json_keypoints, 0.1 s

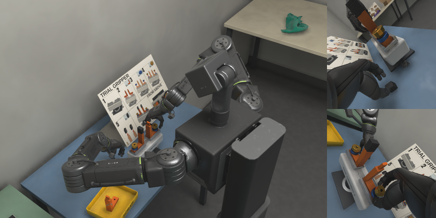R 435 -59 904, -2 -2 -100, 82 57 -2, 30, tips 13 18 104, 20 60 105, 5 61 105, -8 34 49, -18 34 44. L 480 138 813, 0 0 -100, -17 98 0, 27, tips 12 -20 104, 20 -59 106, 5 -59 105, -8 -34 55, -18 -33 50. Base. Camera -456 753 2035, 55 -53 -65, -70 -71 -1
{"right": {"points": [437.2, -56.7, 1023.8, 414.9, -73.1, 904.4, 455.9, -45.0, 903.2], "thumb": [12.9, 18.0, 104.2], "index": [20.1, 59.9, 104.7], "middle": [5.2, 60.5, 104.5], "ring": [-7.6, 33.6, 49.3], "little": [-18.1, 34.0, 44.3]}, "left": {"points": [479.4, 138.5, 933.4, 475.9, 161.3, 813.3, 484.0, 115.4, 813.4], "thumb": [12.1, -19.8, 104.5], "index": [20.4, -58.8, 105.7], "middle": [5.2, -59.2, 105.3], "ring": [-8.3, -33.9, 55.3], "little": [-18.0, -32.9, 50.4]}, "base": [0.0, 0.0, 0.000]}

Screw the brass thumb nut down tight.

{"right": {"points": [437.2, -58.4, 1025.3, 424.1, -80.6, 905.5, 449.2, -37.3, 905.2], "thumb": [13.0, 17.1, 104.2], "index": [20.1, 60.9, 104.7], "middle": [5.2, 59.7, 104.5], "ring": [-8.6, 33.4, 53.5], "little": [-18.1, 33.0, 48.3]}, "left": {"points": [479.3, 139.1, 933.3, 475.8, 161.8, 813.3, 483.9, 115.8, 813.4], "thumb": [12.2, -19.7, 104.5], "index": [20.4, -58.7, 105.8], "middle": [5.2, -59.3, 105.3], "ring": [-8.3, -33.9, 55.1], "little": [-17.8, -32.9, 50.5]}, "base": [0.1, 0.1, 0.000]}
